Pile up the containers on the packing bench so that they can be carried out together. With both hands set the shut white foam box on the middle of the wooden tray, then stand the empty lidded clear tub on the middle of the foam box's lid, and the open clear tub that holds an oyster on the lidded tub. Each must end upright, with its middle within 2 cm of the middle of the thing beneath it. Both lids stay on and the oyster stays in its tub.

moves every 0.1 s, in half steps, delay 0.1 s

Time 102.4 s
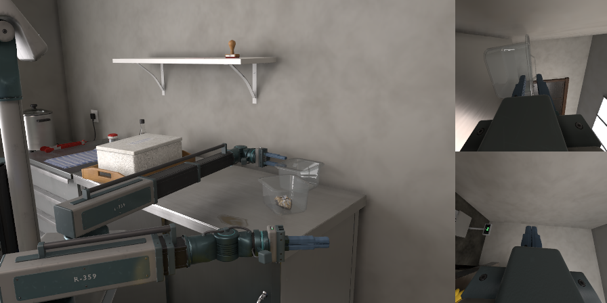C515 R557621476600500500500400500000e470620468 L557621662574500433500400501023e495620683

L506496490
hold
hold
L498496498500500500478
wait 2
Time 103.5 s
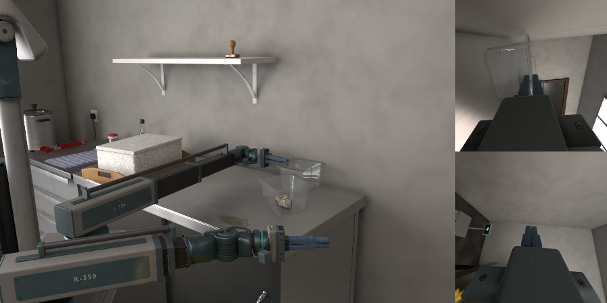C515 R557621476600500500500400500000e470620468 L559621661574500433500400501007e497620682

L498494498
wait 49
R498494496 L498490498
R498484496e500488500 L498482498e500488500
R498472498e500476500 L498468498e500476500
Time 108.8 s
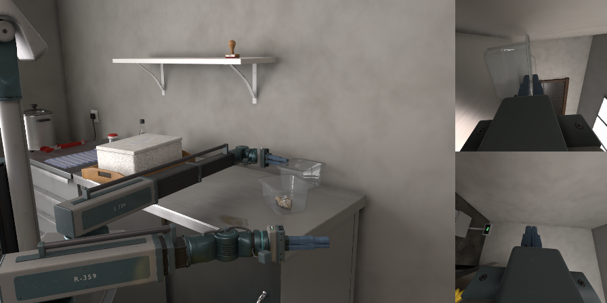C515 R557620476600500500500400500000e470620468 L559621661574500433500400501006e497620682

R496460498e500464502 L498454498e500464500
R496450498e500458502 L498442498e500458500
R498442498e500456500 L498432498e500456500
R498444498e502456500 L498434498e500456500
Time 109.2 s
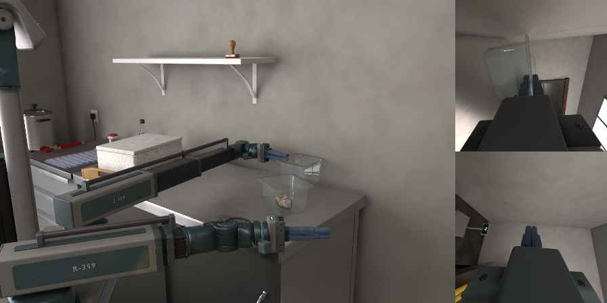C515 R557613476600499500499400500000e470613468 L559614661574501433501400500007e497613682

R498446498e500456500 L498438496e500456500
R498446498e500456500 L498438496e500456500
R498448498e500456500 L498440498e500456500
R498448496e500456500 L496440498e500456500
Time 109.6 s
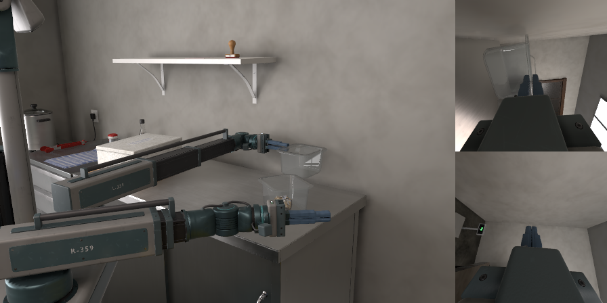C515 R557602476600498501498400500000e470603468 L559603660574499433500400501007e497603682

R498450496e500456500 L496442498e500456500
R498450498e500458500 L498442498e500458500
R498448498e500456502 L498442498e500456500
R496448498e500456500 L498440498e500456500
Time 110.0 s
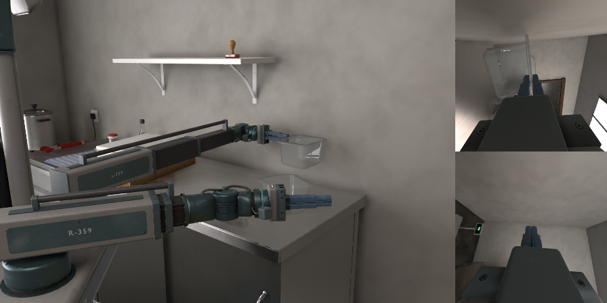C515 R557592476600498500498400500000e470593468 L559593661574499433500400501007e497593682

R496448496e500456500 L498440496e500456500
R498450498e500456500 L498442496e500456500
R498456498e502456502 L498448498e500456500
R498468498e500462502 L498458498e500462500
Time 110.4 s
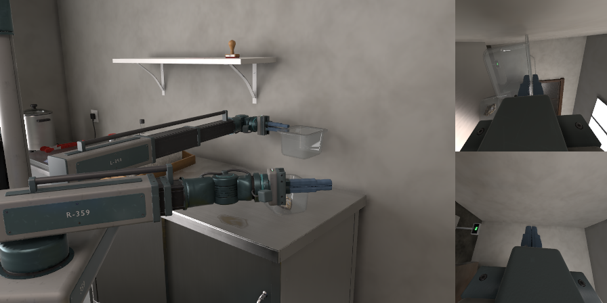C515 R557582476600498500498400500000e470583468 L559583660574499433500400501007e497583682

R498480496e500480500 L496472498e500480500
hold
R498498498
hold
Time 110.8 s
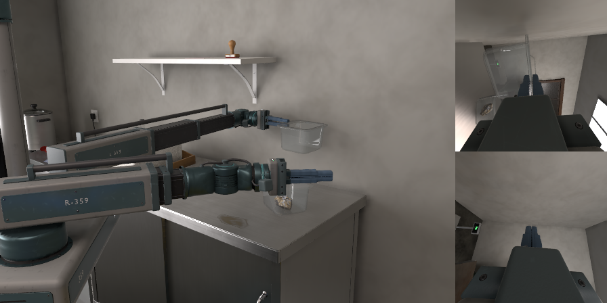C515 R557578476600500500500400500000e470578468 L559579661574501433501400500007e497578682

hold
hold
hold
hold
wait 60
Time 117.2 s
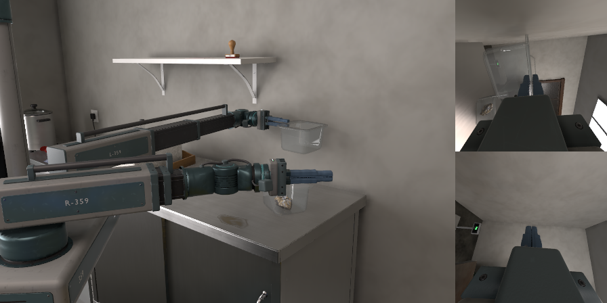C515 R557578476600500500500400500000e470578468 L559579661574501433501400500007e497578682

L490490494498496498500
L480490487498492498500
L465488481498486498500
L453488476500480498500
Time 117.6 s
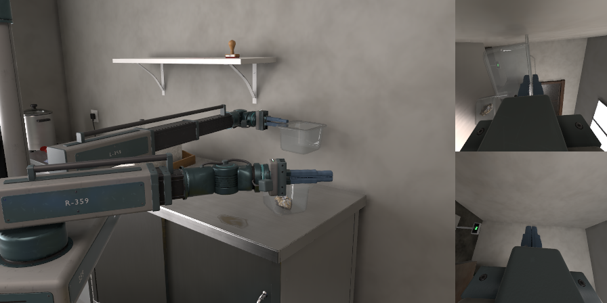C515 R557578476600500500500400500000e470578468 L557579660576501435501400500007e494578679

L441488474500474498500
L433490476498470498500
L431490482498466498500
L434490490500464498500
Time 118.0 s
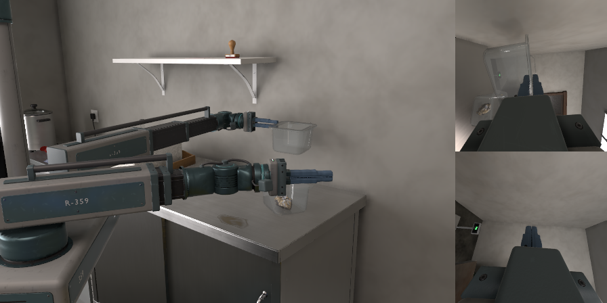C515 R557578476600500500500400500000e470578468 L545579655588501452501400500007e476578664

L436490498500464496500
L440488506500466496500
L442490512498464496500
L441490518498464498500
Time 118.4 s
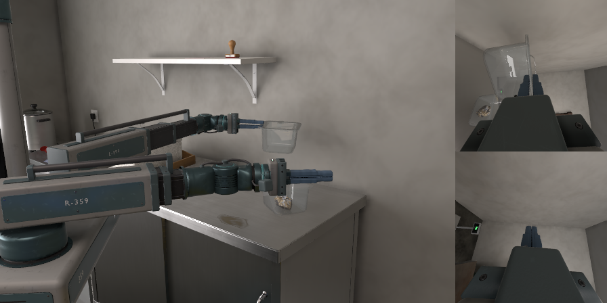C515 R557578476600500500500400500000e470578468 L532579656597501478501400500007e457578647

L439490522500464498500
L439490528500466498500
L437490532500464498500
L439490534500464498500
